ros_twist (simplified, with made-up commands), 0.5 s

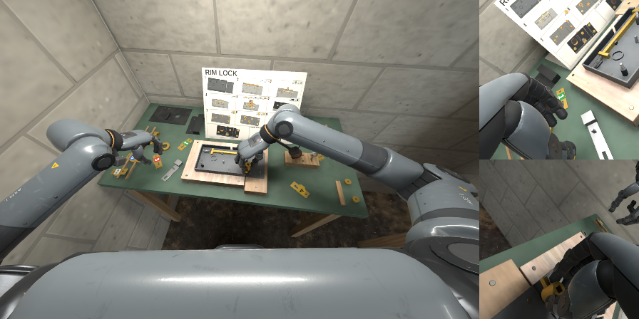R 431 -37 942, 1 4 -100, -24 97 3, 13, tips 17 31 123, 25 62 124, 6 60 125, -14 42 56. L 445 302 986, 0 1 -100, -90 43 1, 31, tips 17 -23 124, 26 -70 125, 6 -70 124, -13 -40 66. Base. Camera 121 -1 1452, 55 -1 -84, -1 -100 0

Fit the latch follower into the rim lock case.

right_twist: {linear: {x: 0.090, y: 0.217, z: 0.008}, angular: {x: 0.00, y: 0.00, z: 0.24}}
right_gripper: {position: 0.000}
right_thumb: {thumb_x: 0.000, thumb_y: 0.000, thumb_z: 0.000}
right_index: {index_x: 0.000, index_y: 0.000, index_z: 0.000}
right_middle: {middle_x: 0.000, middle_y: 0.000, middle_z: 0.000}
right_ring: {ring_x: 0.000, ring_y: 0.000, ring_z: 0.000}
left_twist: {linear: {x: 0.000, y: 0.000, z: 0.000}, angular: {x: 0.00, y: 0.00, z: 0.00}}
left_gripper: {position: 0.030}
left_thumb: {thumb_x: 0.000, thumb_y: 0.000, thumb_z: 0.000}
left_index: {index_x: 0.000, index_y: 0.000, index_z: 0.000}
left_middle: {middle_x: 0.000, middle_y: 0.000, middle_z: 0.000}
left_ring: {ring_x: 0.000, ring_y: 0.000, ring_z: 0.000}
cmd_vel: {linear: {x: 0.000, y: 0.000}, angular: {z: 0.000}}
